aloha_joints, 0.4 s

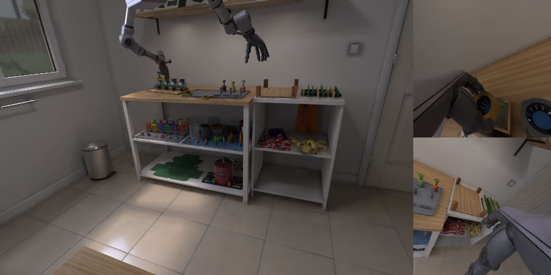R joints -42 68 107 27 -23 42, 354 -517 1131, 0 0 -100, 100 0 0, 96, tips 15 -12 123, 26 105 124, 5 106 125, -16 106 122, -40 102 103. L joints -21 20 84 -18 -46 74, 309 485 972, -1 -1 -100, -61 -80 1, 52, tips 14 -12 124, 23 -79 126, 5 -78 125, -12 -41 58, -27 -38 54. Torso joints 784. Base. Camera -645 -1408 1206, 54 75 -37, 80 -60 -6
[-0.359, 0.354, 1.472, -0.318, -0.810, 1.287, 0.54, 0.014, -0.012, 0.124, 0.023, -0.079, 0.126, 0.005, -0.078, 0.125, -0.012, -0.041, 0.058, -0.027, -0.038, 0.054, -0.736, 1.181, 1.861, 0.467, -0.401, 0.740, 1.00, 0.015, -0.012, 0.123, 0.026, 0.105, 0.124, 0.005, 0.106, 0.125, -0.016, 0.106, 0.122, -0.040, 0.102, 0.103, 0.784, 0.000, 0.000, 0.000]

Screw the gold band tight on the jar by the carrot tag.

[-0.438, 0.525, 1.514, 0.330, -0.456, 0.317, 0.38, 0.016, -0.033, 0.121, 0.022, -0.068, 0.124, 0.005, -0.068, 0.123, -0.012, -0.042, 0.056, -0.027, -0.039, 0.052, -0.733, 1.178, 1.862, 0.466, -0.403, 0.738, 1.00, 0.015, -0.012, 0.123, 0.026, 0.105, 0.124, 0.005, 0.106, 0.125, -0.016, 0.106, 0.122, -0.040, 0.102, 0.103, 0.783, 0.000, 0.000, 0.000]
